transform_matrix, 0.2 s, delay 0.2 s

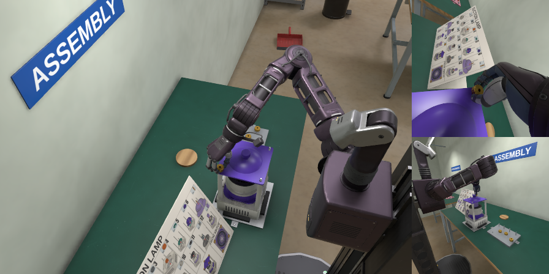R 410 -65 257, 0 -1 -100, 66 75 0, 17, tips 12 23 104, 20 52 106, 5 54 105, -8 33 51, -17 33 46. Base. Camera 220 554 1124, 23 -63 -74, -95 -31 -3
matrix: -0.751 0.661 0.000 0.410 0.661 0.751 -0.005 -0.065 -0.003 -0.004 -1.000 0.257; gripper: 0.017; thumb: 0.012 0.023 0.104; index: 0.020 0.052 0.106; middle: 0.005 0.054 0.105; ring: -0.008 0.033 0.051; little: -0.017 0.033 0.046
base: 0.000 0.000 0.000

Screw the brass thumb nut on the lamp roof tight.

matrix: 0.007 1.000 -0.005 0.412 1.000 -0.007 0.000 -0.065 0.000 -0.005 -1.000 0.257; gripper: 0.002; thumb: 0.014 0.036 0.100; index: 0.019 0.044 0.103; middle: 0.005 0.047 0.103; ring: -0.008 0.034 0.048; little: -0.017 0.033 0.044
